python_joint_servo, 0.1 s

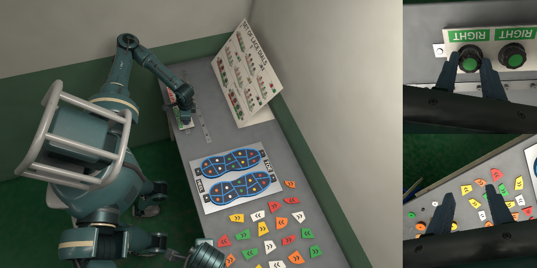R joints 129 63 -97 115 -62 107 -124, 350 -270 311, 0 0 -100, 0 100 0, 44. L joints 50 89 -66 131 78 -79 43, 303 355 43, 1 1 -100, 0 100 1, 30. Torso joints 410. Base. Camera 317 -295 1156, 4 45 -89, 100 -4 3
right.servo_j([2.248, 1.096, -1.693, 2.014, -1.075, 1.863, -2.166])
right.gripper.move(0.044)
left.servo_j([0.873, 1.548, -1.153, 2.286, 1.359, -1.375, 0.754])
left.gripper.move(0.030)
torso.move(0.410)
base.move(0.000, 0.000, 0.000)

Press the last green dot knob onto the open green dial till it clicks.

left.servo_j([0.865, 1.545, -1.159, 2.282, 1.348, -1.366, 0.755])
left.gripper.move(0.018)
